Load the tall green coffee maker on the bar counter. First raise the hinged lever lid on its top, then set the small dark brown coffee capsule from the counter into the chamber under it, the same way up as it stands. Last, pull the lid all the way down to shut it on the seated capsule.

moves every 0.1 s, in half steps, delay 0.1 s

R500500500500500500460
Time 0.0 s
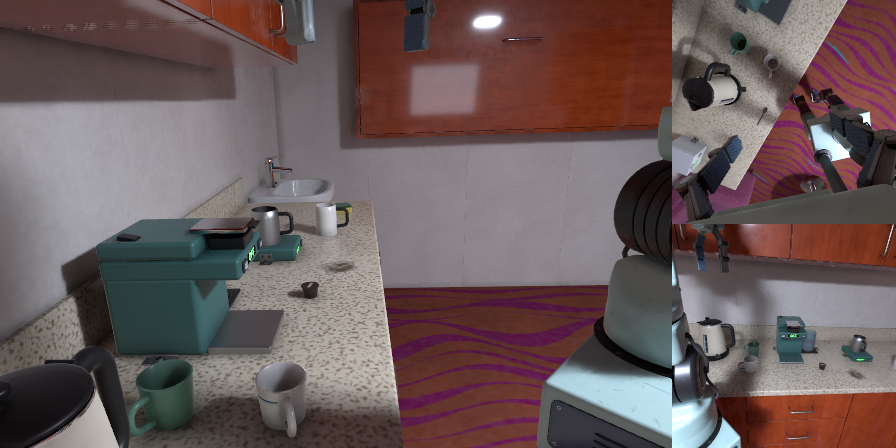C516 R509490358500600500574500567138e593443359

R498508511504500502460
R495522528509500506460
R488536550515498511460
R483548570521496517460
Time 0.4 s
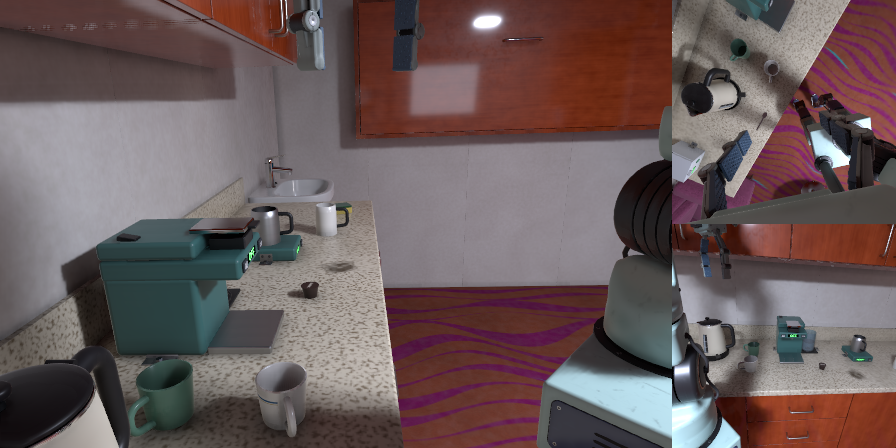C516 R508493362497600505574499567107e594443359

R476552582524496520460
R471552588526496523460
R465548590527494525460
R464544588527492525460
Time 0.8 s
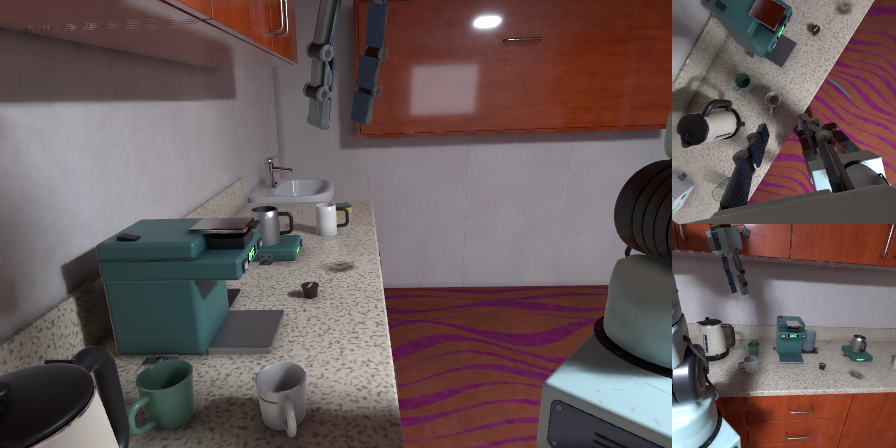C516 R502504379482596522572498569048e601444360

R462542589527492525473
R461540588525490526500
R461542588524488527500
R463542587524486527500e511502505
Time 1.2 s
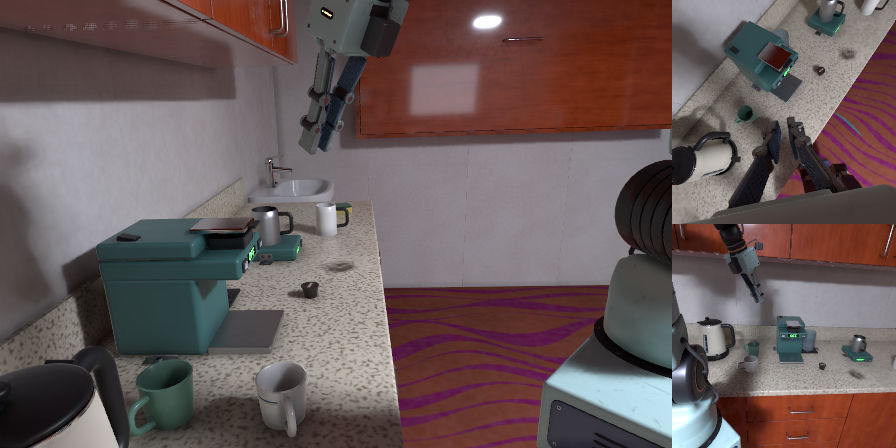C516 R494513398463585537567497574014e605444360

R465542583521484527500
R465546580519482528500
R469548578518480526500
R471552574515478526500
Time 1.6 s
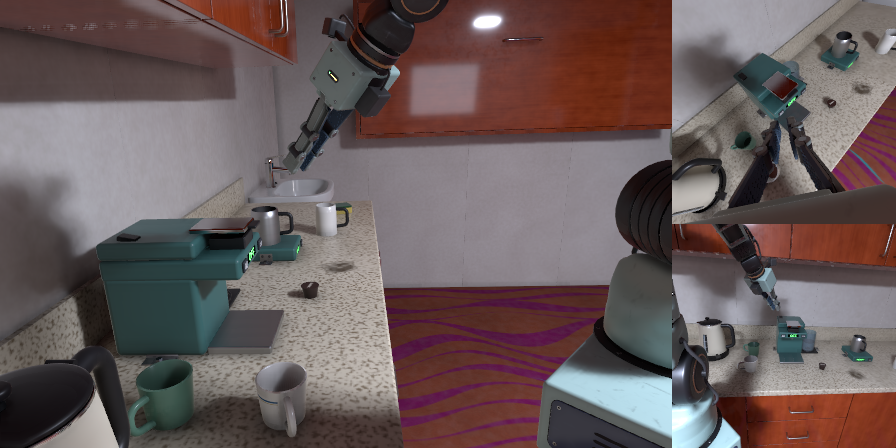C516 R486523416443571543559498581014e605444360

R474556571514476524500
R478558566511474524500
R482558561510472522500
R485560559508470522500
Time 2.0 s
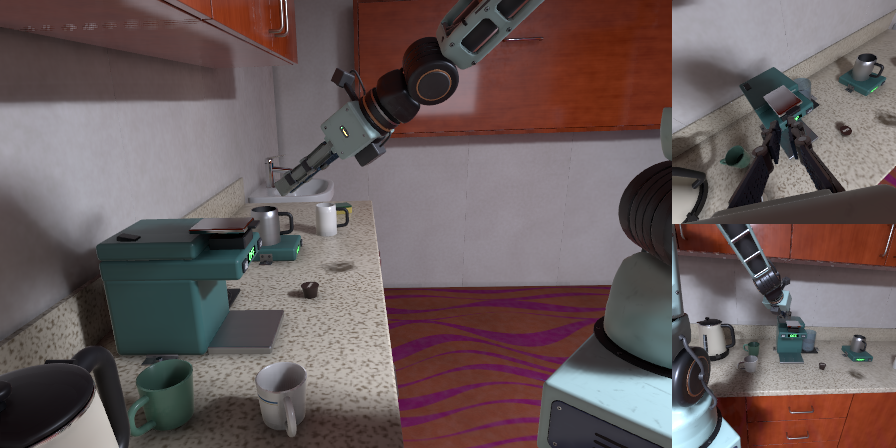C516 R481535430425555536543499590014e591443361

R486560551506470520500
R490562541504468517500
R489558534503468515500
R489558530502468513500
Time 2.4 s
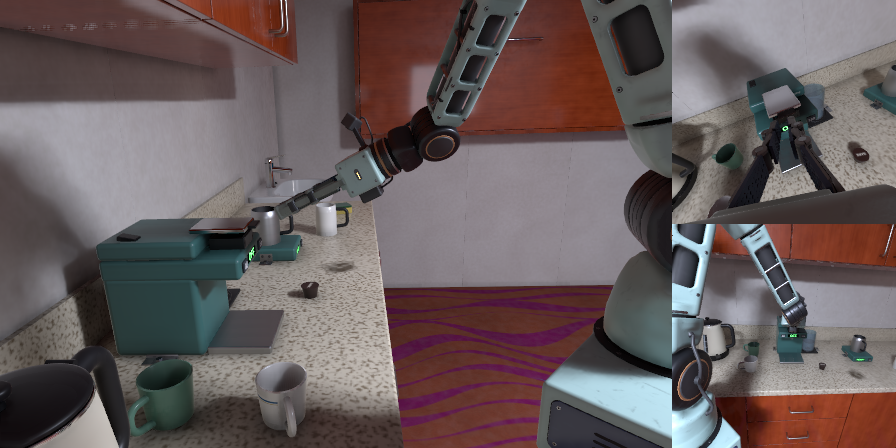C516 R478549440412544519520499598014e563449373

R486550522501474512500
R481540515500486507500
R485524506499494503500e466530521
R491510501e483512504
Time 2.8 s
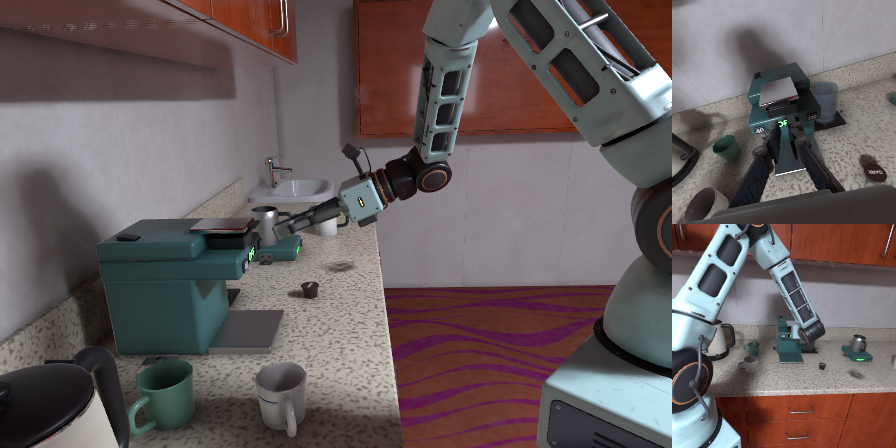C516 R474559445407537504505500600014e546462389

hold
hold
R497500499
R480502499
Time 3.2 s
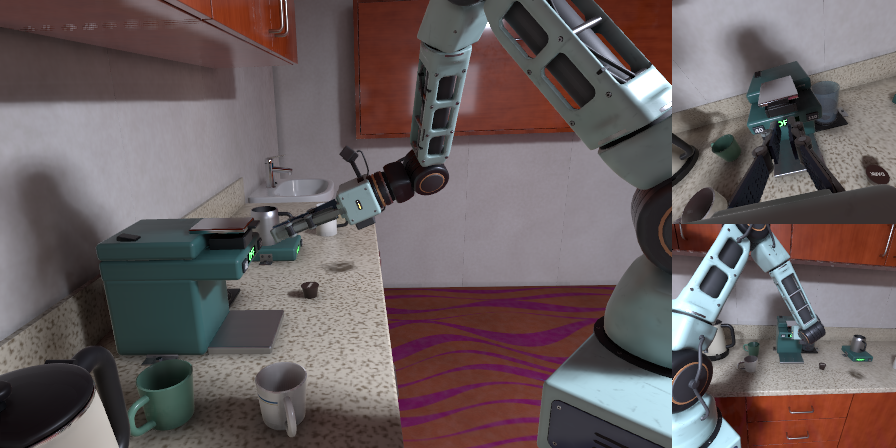C516 R474559445407537504504500600014e544463390

R463502499
R454504500
R458500500
R473486499
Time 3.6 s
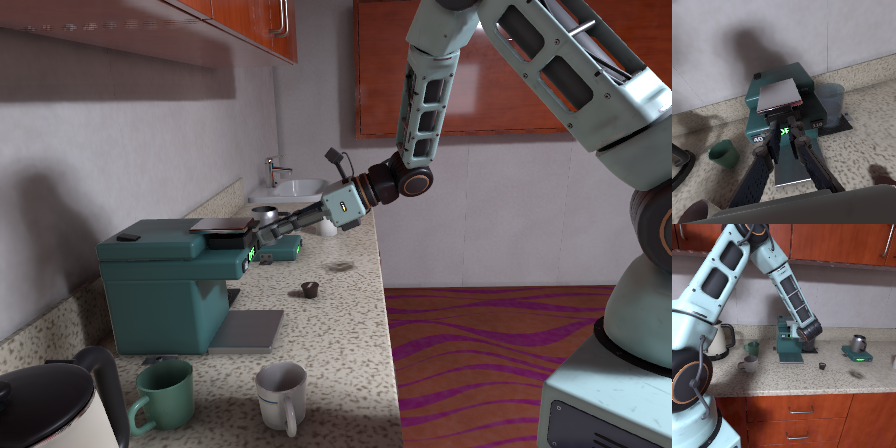C516 R466560445407538504504500600014e542465389

R487468499
R491454501
R481432501
R462404502502500506500
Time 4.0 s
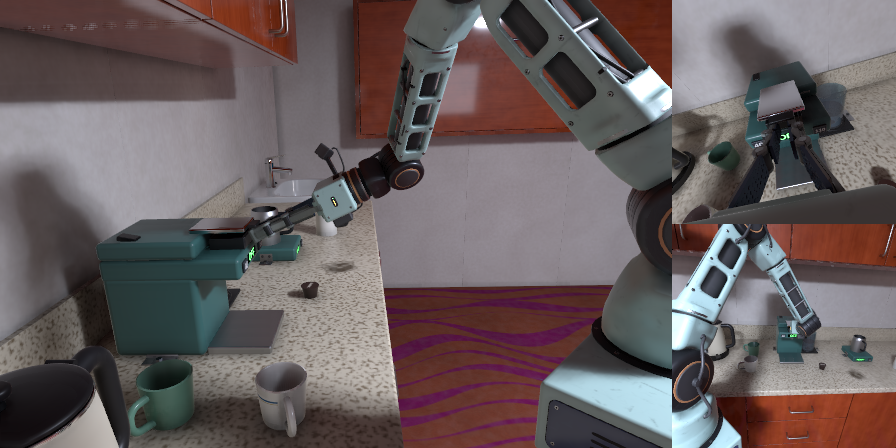C516 R463555445408539504504501600014e543463387

R454432500499500496500
R439436503499500496500e508486470
R436442503499500496500
R428454501501500494500
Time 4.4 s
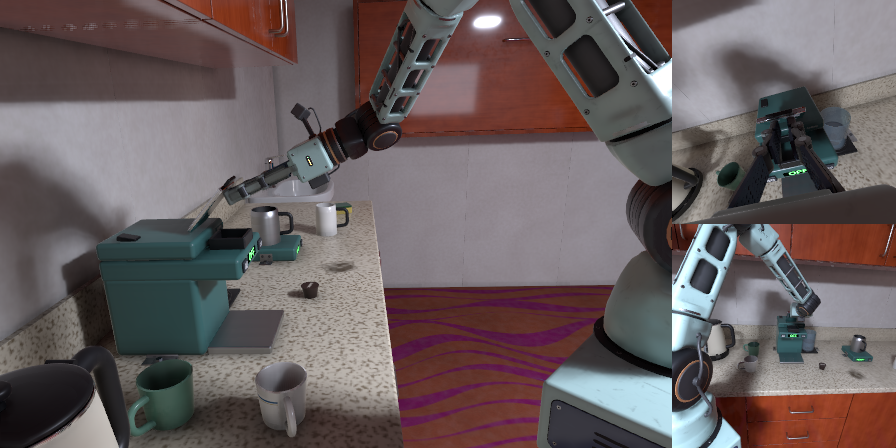C516 R453539445409541504504500600014e547458381

R422470503
R433486502501502497500
R451496502
R477498502500500500500
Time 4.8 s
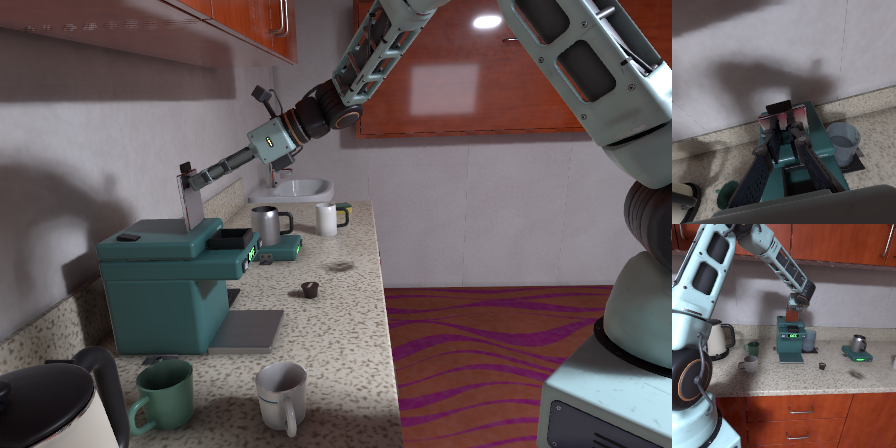C516 R438533446410544504505500600014e543460379

R493500500
hold
hold
R521506505499498496500
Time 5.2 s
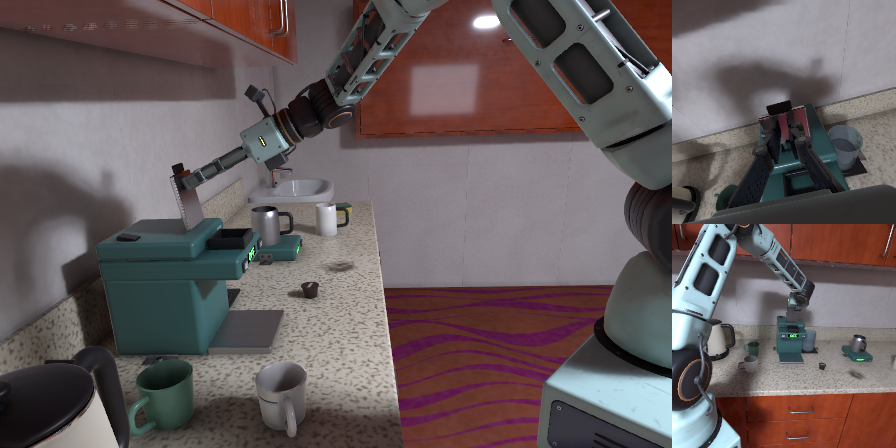C516 R436533446410544504505500600014e542461380

R544512514498496489540
R570522532496494483540
R581534544495494479540
R582546552495494475536
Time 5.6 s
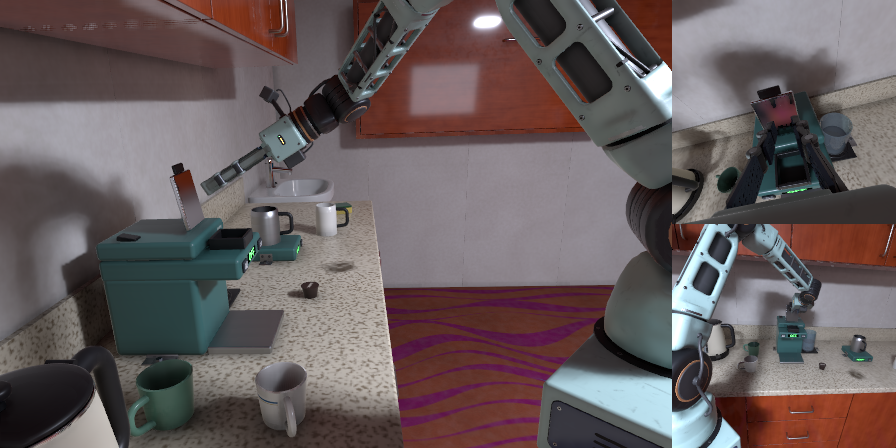C516 R447537450414552501502502600034e544460381

R576552554496494473500e483524531
R570560559498496472500
R565568559498498472500
R557574558500500471500
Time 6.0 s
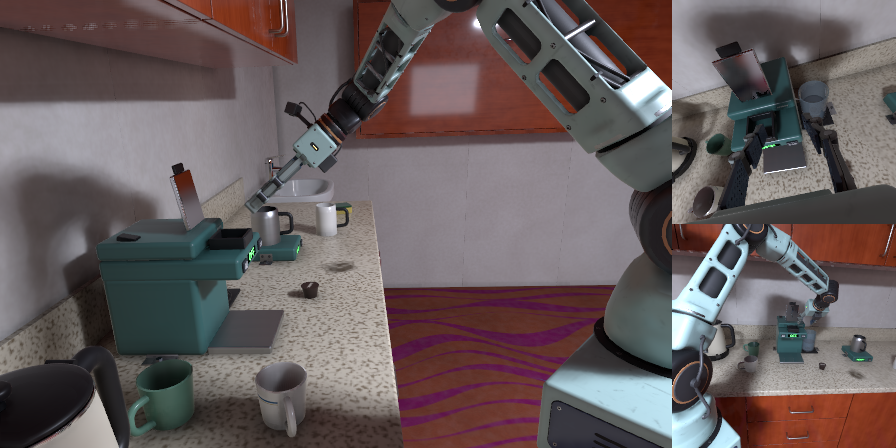C516 R463549462426567496499504600064e541465389

R549578556502500472500
R542582554502502472500
R538588554502504472500
R532590550502504472500
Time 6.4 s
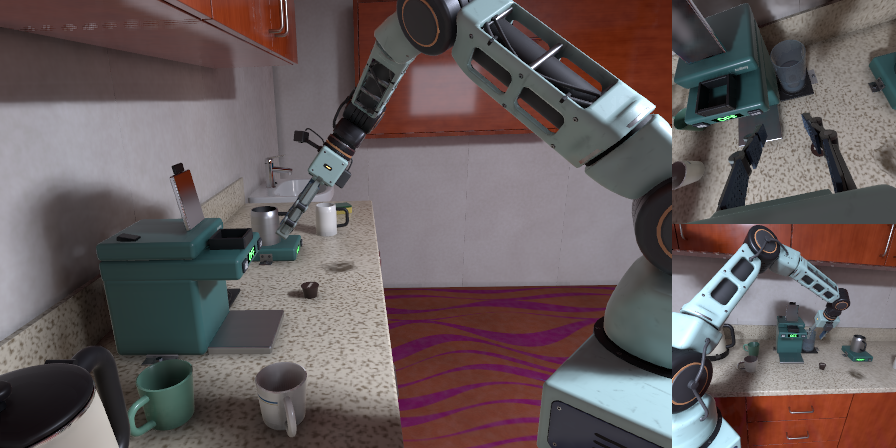C516 R473566475442581497500504600064e535475398

R529592548504504471500
R524594542504504471500
R519590535505504475500
R513570523504504485500
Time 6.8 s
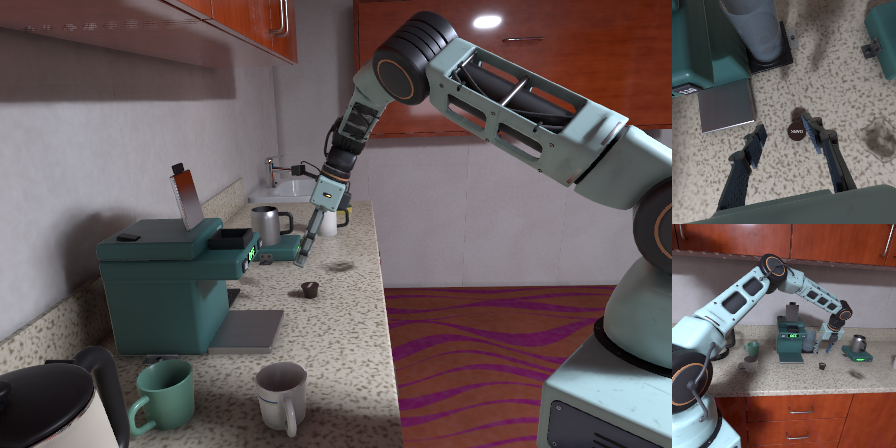C516 R479586484461592499503502600064e528490405

R509552513504502492500
R503526505
hold
R500498500500500500500
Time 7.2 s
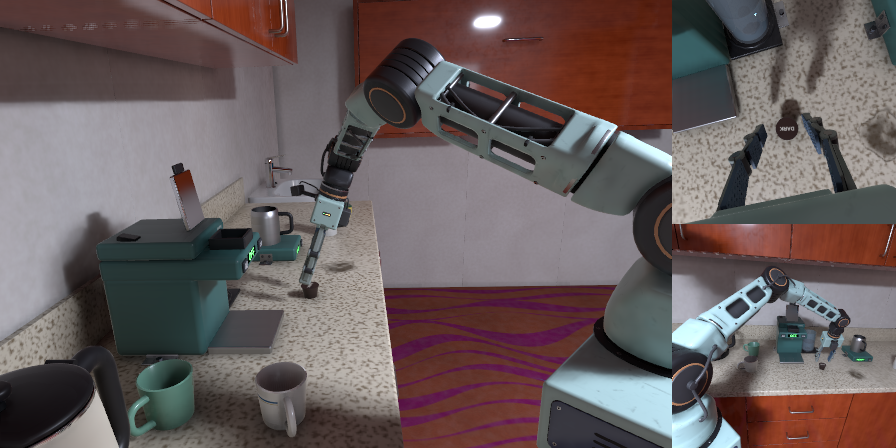C516 R481595487466594502505500600064e525498407

R500498500
hold
R500502500500500500496
R500512500
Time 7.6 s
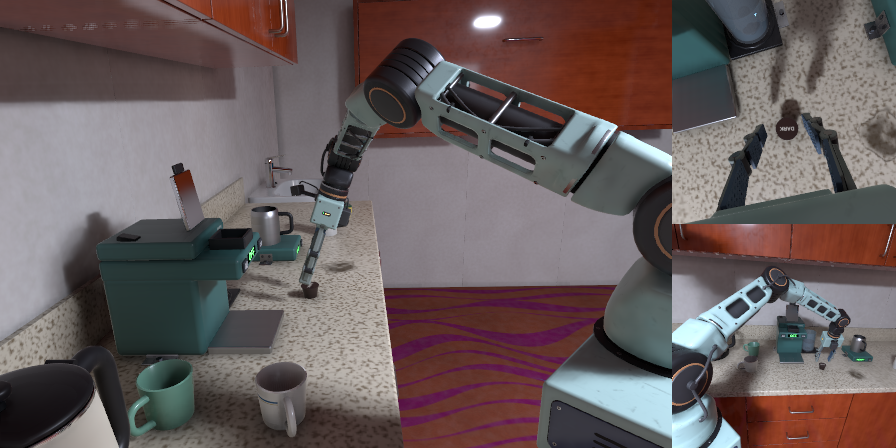C516 R481595487466594502505500600064e525498407

R501522502
R501528502
R501524502
R500514500
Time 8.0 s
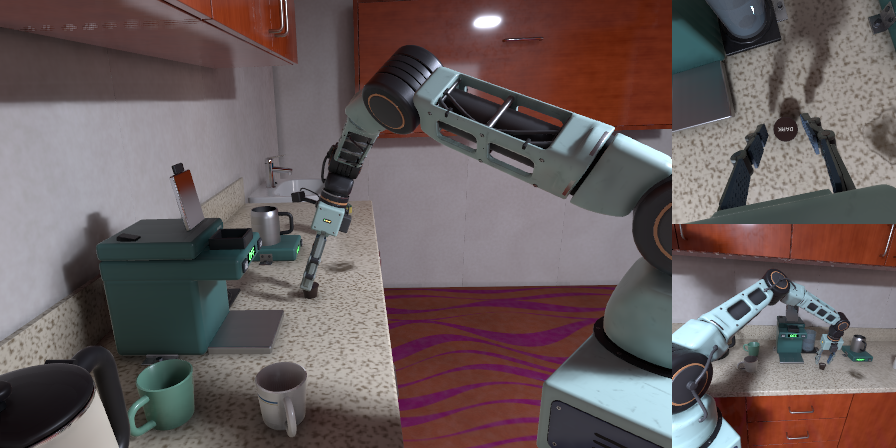C516 R481600487466594502504500600060e525500408

hold
hold
R500500500500500500479
hold
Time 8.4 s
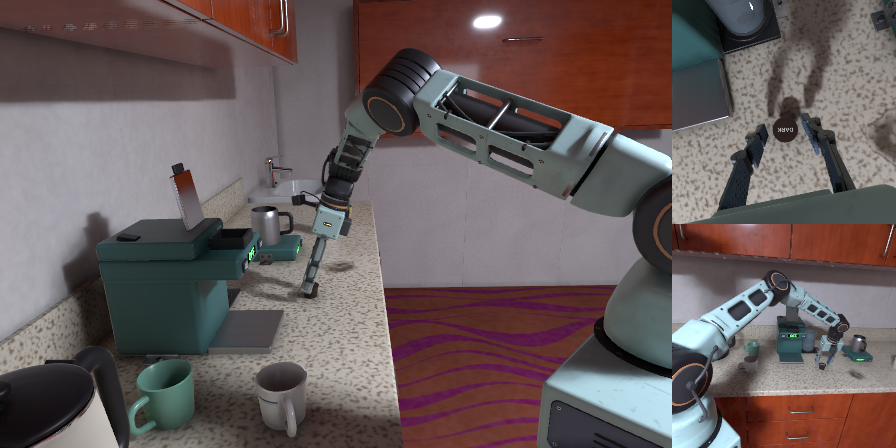C516 R481601487466594502505500600060e525501409

hold
hold
hold
hold
R498478497
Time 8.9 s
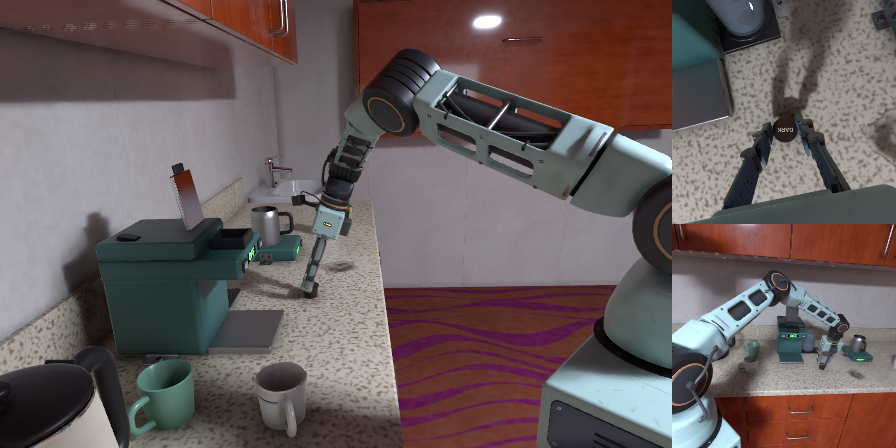C516 R481601487466594502505500600040e525501409

R497454492
R493428483
R487412475
R482404466
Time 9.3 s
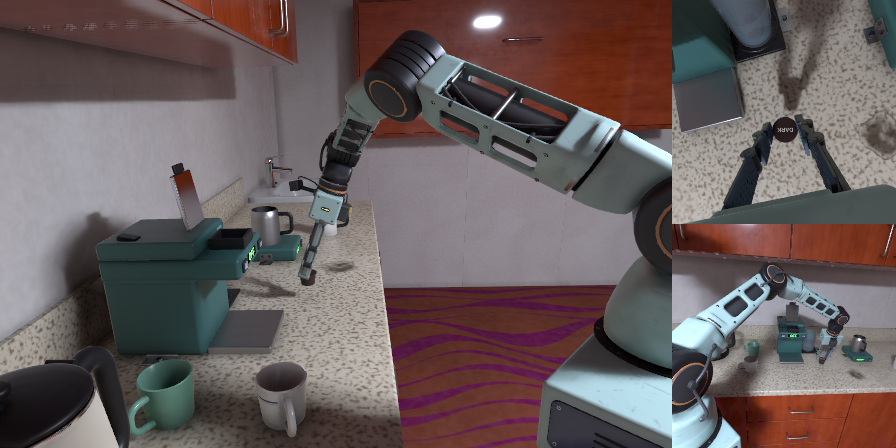C516 R480590485466594502505500600040e525495406

R479404463
R480408460
R477408460
R473410458
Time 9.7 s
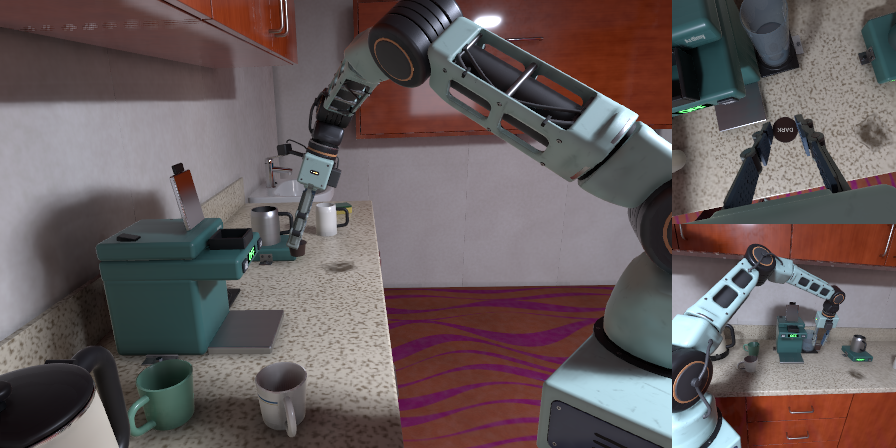C516 R475569477466594502505500600040e526484396

R470410453
R465416449
R458422446
R448438439
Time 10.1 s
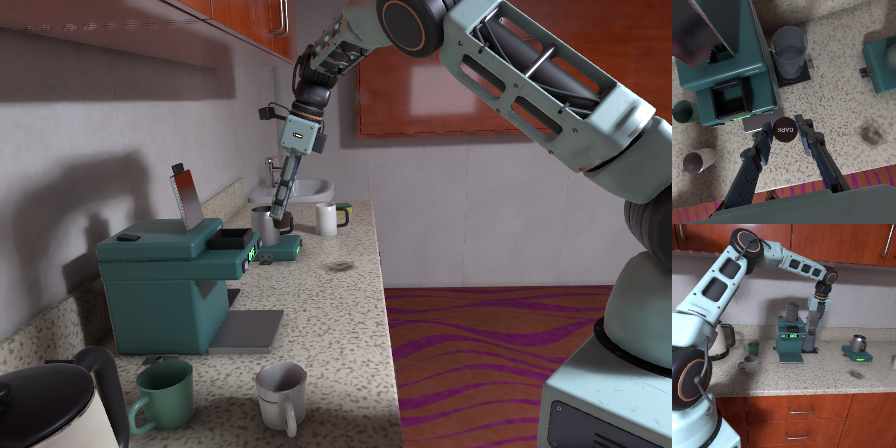C516 R469550466466594502505500600040e528476387

R439456433
R433484432
R432504433
R444516447
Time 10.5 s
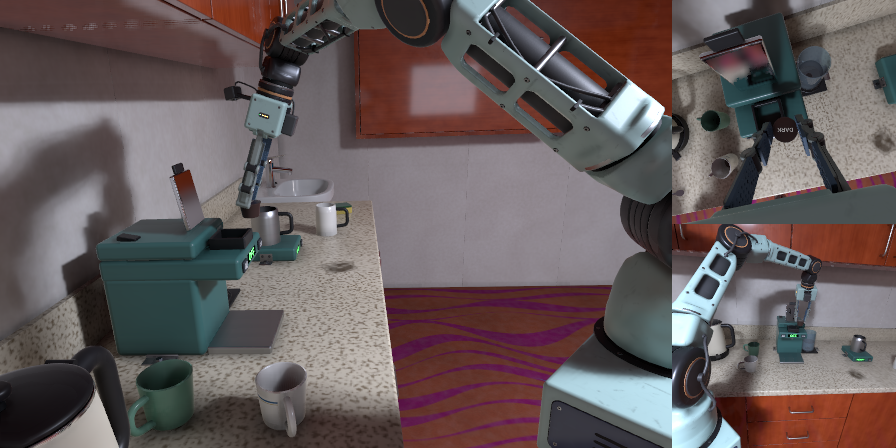C516 R455543452466594502505500600040e527474378

R462514463
R483508485
R495502496
R500500500
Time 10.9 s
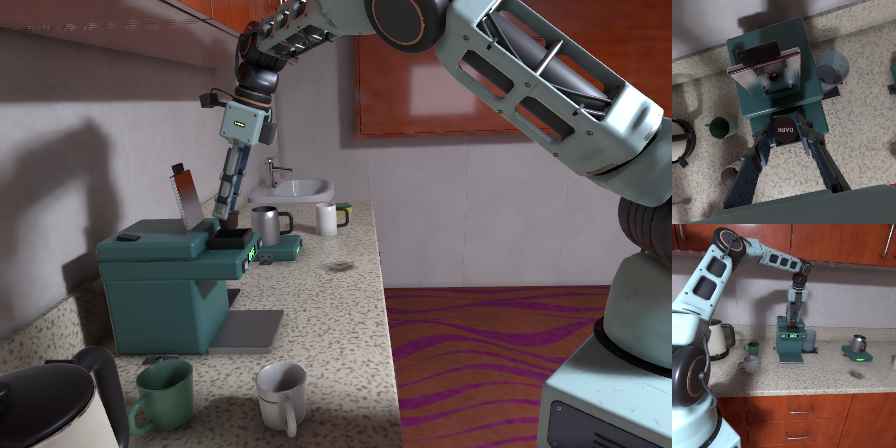C516 R448545445466594502505500600040e524476374

hold
R500502500
R501512502
R502524503
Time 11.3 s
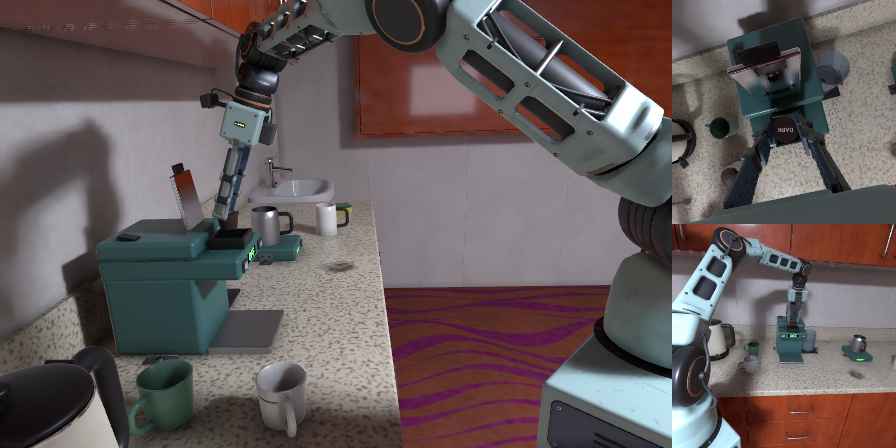C516 R448546445466594501505500600040e524476374

R502530503
R502532503
R501526502
R500518500500500500511
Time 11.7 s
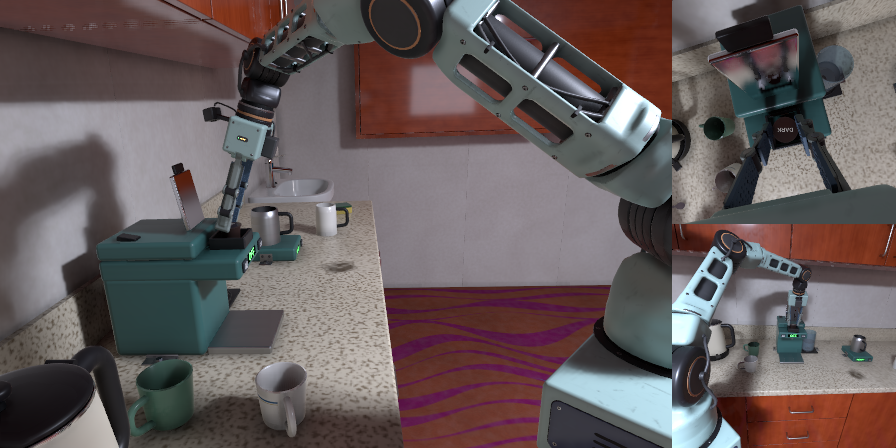C516 R449552446466594501504500600040e523477374

R500508500
hold
hold
hold
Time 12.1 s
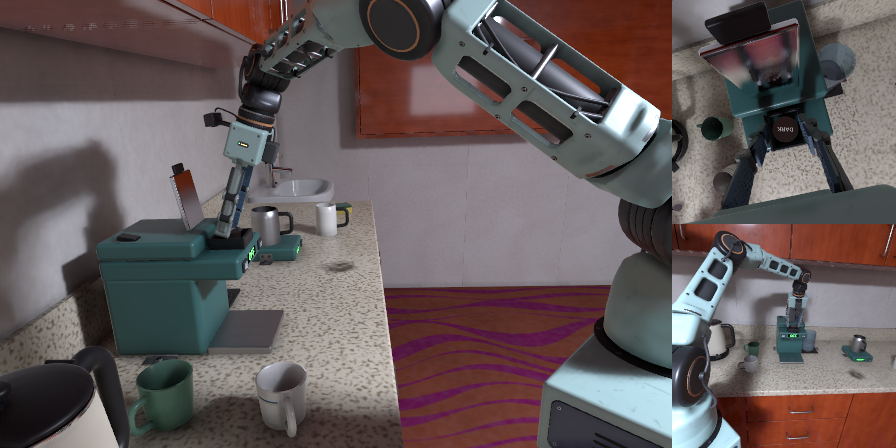C516 R449553446466594501504500600051e522478374

hold
R500484500501500502500
R500466500501500504463
R499450498501500516500
R497444499501500526500
R496438501500500532500
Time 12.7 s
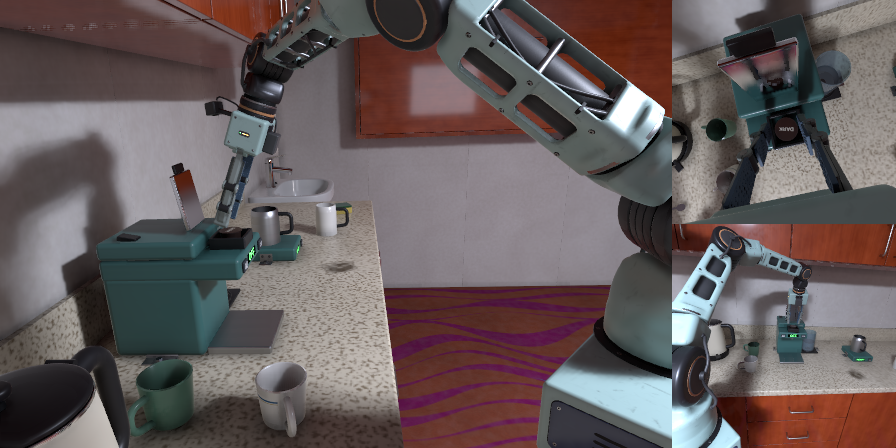C516 R449547446461592502505500600042e525474373

R491436501501500533500
R483436500502500535500
R474436498502500535500
R467438501501500533500
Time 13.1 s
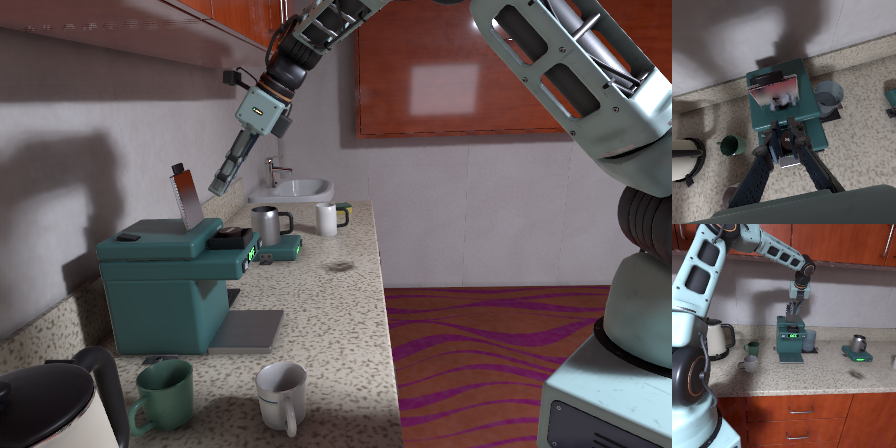C516 R447534446439580503505500600014e535464371

R459440504501500533500
R456450504501500533500
R457466501500500529500
R451488502501500519500
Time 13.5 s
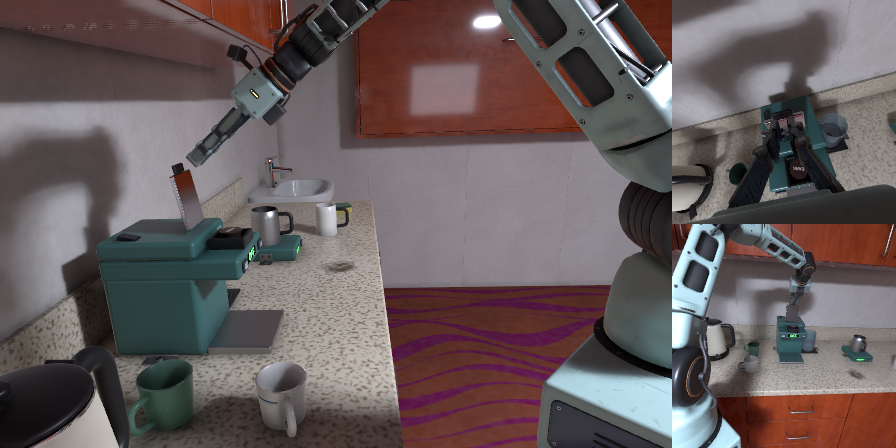C516 R438521446422562504505500600014e540461372

R443510503
R450522501
R462522502
R484512501
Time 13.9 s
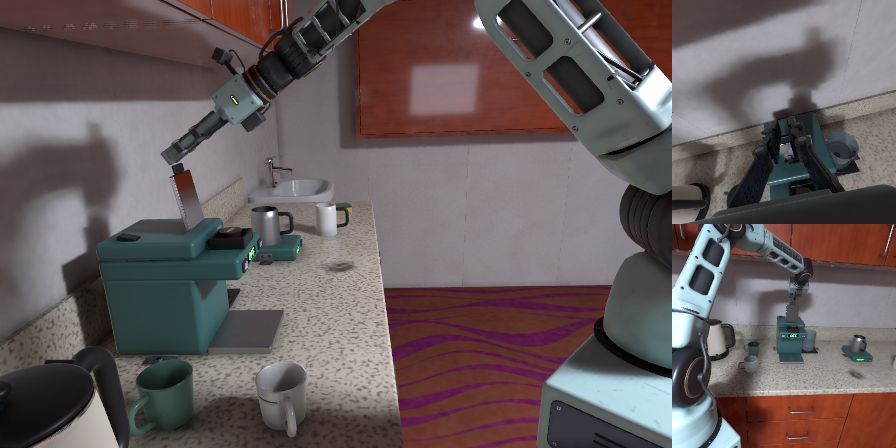C516 R427522447417556504504500600014e535465375

R496506501
hold
hold
R519500499
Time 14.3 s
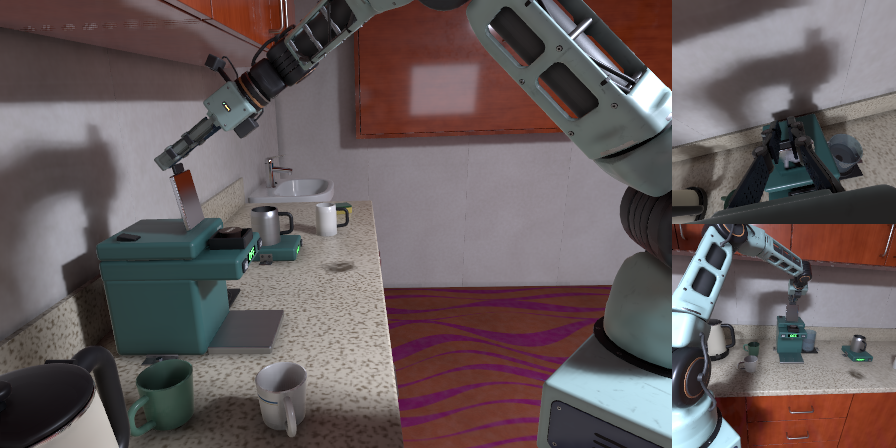C516 R425523447417556504505500600014e534466375

R542500498499500498500
R567502498500500493500
R578512497500500486500
R580524496499500481500
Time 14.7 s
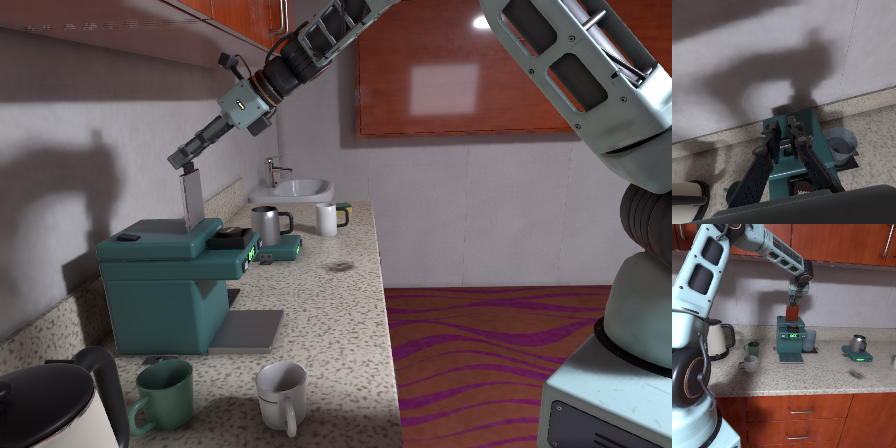C516 R433523447418557504505500600014e538462374

R578534497498500480500
R571544497500500478500
R564552497500500478500
R554564497498498477500
